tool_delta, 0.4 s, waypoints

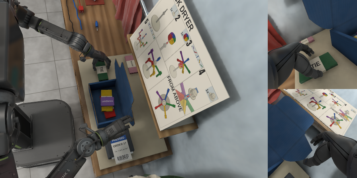R 118 846 226, 57 74 35, 62 -67 41, 54, tips 13 6 105, 20 72 105, 5 73 105, -8 33 55, -18 33 50. L 8 1003 575, 16 94 -31, -96 8 -27, 59, tips 14 -3 104, 20 -74 106, 6 -74 105, -9 -35 47, -18 -35 43. Base. Camera 1056, 17 90 41, 98 -18 0

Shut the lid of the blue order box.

R474521499488507495501t500499500i500501500m500500500r500500500l500500500 L582512445533499515522t499514498i500485499m500485500r500501506l500501505 B500500500
